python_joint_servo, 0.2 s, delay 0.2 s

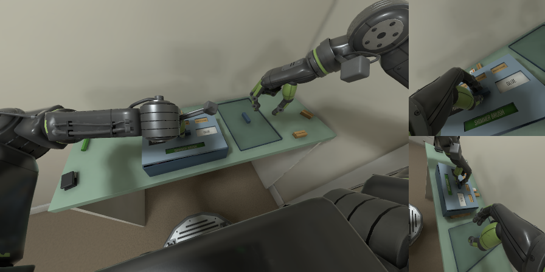R joints 127 86 -97 127 111 -76 -1, 342 -277 1001, 0 -1 -100, 70 71 -1, 35, tips 15 22 125, 24 72 125, 7 72 125, -10 40 66, -21 39 59. L joints 89 17 -83 124 50 -102 105, 404 -27 902, 9 -12 -99, -100 -4 -8, 7, tips 15 -36 124, 24 -57 126, 6 -58 126, -10 -43 56, -22 -42 51. Torso joints 301. Base. Head -15 52. Camera 94 -22 1263, 60 -16 -79, -27 -96 0
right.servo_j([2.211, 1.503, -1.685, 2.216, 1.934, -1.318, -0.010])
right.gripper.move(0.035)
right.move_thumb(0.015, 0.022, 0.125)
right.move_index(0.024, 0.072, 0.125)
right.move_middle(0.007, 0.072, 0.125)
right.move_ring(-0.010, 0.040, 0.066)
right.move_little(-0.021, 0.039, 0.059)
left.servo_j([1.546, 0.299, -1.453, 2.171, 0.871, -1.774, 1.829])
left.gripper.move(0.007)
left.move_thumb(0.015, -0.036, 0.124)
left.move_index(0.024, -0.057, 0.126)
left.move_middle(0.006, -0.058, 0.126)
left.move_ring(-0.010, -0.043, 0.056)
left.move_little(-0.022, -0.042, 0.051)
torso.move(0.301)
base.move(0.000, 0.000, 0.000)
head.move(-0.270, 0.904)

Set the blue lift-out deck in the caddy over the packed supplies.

right.move_thumb(0.014, 0.021, 0.125)
left.servo_j([1.514, 0.326, -1.455, 2.168, 0.859, -1.738, 1.823])
left.gripper.move(0.000)
left.move_thumb(0.017, -0.053, 0.118)
left.move_index(0.022, -0.046, 0.122)
left.move_middle(0.006, -0.051, 0.122)
left.move_little(-0.021, -0.041, 0.051)
